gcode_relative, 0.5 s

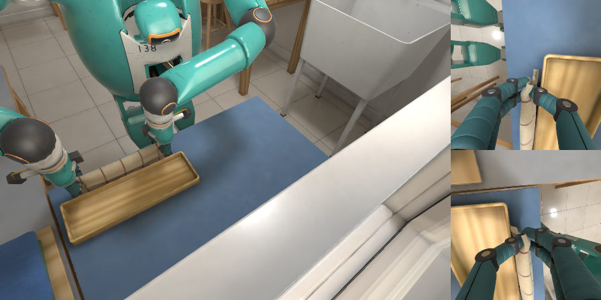R 315 -340 65, -31 1 -95, -95 5 31, 0, tips 0 -8 146, 12 4 147, -12 4 147. L 321 -119 64, -31 1 -95, 95 -3 -31, 0, tips 0 9 145, 12 -3 147, -12 -4 146. Base. Camera 775 -249 615, -49 38 -78, 57 82 5

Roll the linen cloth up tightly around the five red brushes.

T1 G91 G1 X36.3 Y-1.4 Z-9.2 A0.5 B-0.8 C0.0 S0.3
T2 G91 G1 X36.4 Y-1.1 Z-10.0 A0.1 B-0.6 C-0.1 S0.0
